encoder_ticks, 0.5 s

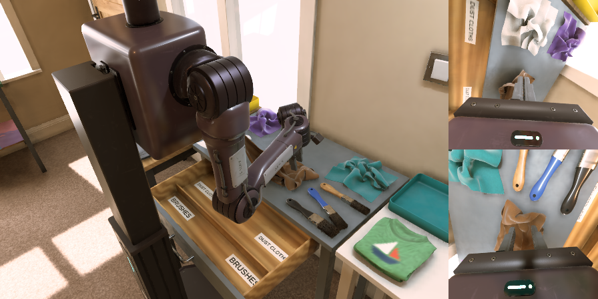R joints -2 0 -11 104 -46 -93 -50, 437 -107 891, 18 0 -98, -94 -30 -17, 34. L joints 71 41 -100 133 -84 -52 106, 354 124 971, 44 -1 -90, 87 26 42, 2. Torso joints 846. Base. Camera -241 -683 1613, 45 67 -59, 78 -61 -10
2025,2053,1924,3232,1520,994,1477,34,2859,2513,911,3556,1098,1461,3259,2,846,0,0,2048

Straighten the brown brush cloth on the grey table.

2062,2053,1834,3170,1591,993,1580,40,2858,2512,910,3556,1097,1461,3260,3,846,0,0,2048
